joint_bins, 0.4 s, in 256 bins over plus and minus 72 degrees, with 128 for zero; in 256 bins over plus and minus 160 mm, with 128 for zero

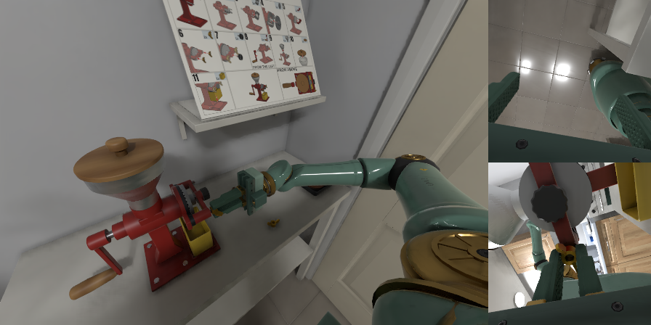R joints 69 72 -76 118 -20 53 -25, 410 -137 160, -1 100 1, -8 1 -100, 16. L joints 29 131 -25 121 147 -83 34, 330 466 181, 0 0 -100, 0 -100 0, 110. Torso joints 262. Base. Head -34 34. Camera 171 -49 455, 68 -47 -56, -57 -83 0

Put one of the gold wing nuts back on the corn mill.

128 128 128 128 128 127 129 71 128 128 127 128 128 128 128 255 128 128 128 128 128 128
